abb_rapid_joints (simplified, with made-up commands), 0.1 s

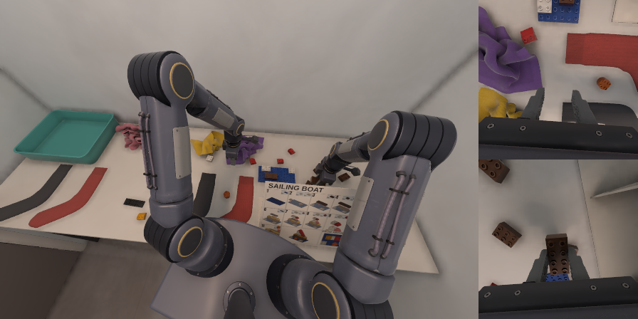R joints -17 55 -29 95 6 33 82, 499 -203 84, 0 0 -100, -100 -5 0, 31. L joints -9 38 -11 109 -24 36 -58, 443 199 142, 0 0 -100, -98 -21 0, 44. Torso joints 587. Base. Head 20 57. Camera 39 25 808, 51 19 -84, 35 -94 0
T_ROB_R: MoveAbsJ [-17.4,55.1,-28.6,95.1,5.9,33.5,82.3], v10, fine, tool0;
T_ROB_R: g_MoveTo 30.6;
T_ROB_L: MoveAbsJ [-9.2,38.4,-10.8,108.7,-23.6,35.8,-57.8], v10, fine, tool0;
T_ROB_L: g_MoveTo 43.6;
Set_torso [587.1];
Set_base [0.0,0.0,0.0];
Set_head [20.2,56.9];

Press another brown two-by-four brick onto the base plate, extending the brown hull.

T_ROB_R: MoveAbsJ [-22.7,57.0,-27.0,95.0,4.9,33.1,86.2], v300, fine, tool0;
T_ROB_R: g_MoveTo 0.0;
T_ROB_L: MoveAbsJ [-9.2,38.5,-10.8,108.7,-23.6,35.7,-57.8], v10, fine, tool0;
Set_base [0.1,-0.2,0.0];
Set_head [20.1,56.9];
